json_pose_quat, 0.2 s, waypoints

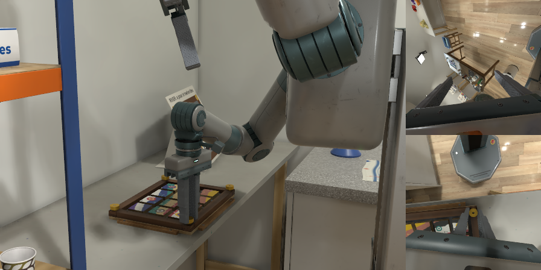R 384 -132 46, 0 0 -100, 39 92 0, 25. L 273 262 519, -41 65 -64, -1 -70 -71, 128. Base. Camera 35 999 539, 26 -94 -23, -96 -27 1
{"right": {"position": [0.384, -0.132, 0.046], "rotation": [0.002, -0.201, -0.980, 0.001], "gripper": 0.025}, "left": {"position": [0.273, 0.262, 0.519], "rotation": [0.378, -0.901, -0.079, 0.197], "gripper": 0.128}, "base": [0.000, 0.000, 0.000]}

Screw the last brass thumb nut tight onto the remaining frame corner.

{"right": {"position": [0.384, -0.131, 0.044], "rotation": [0.002, -0.399, -0.917, 0.001], "gripper": 0.000}}
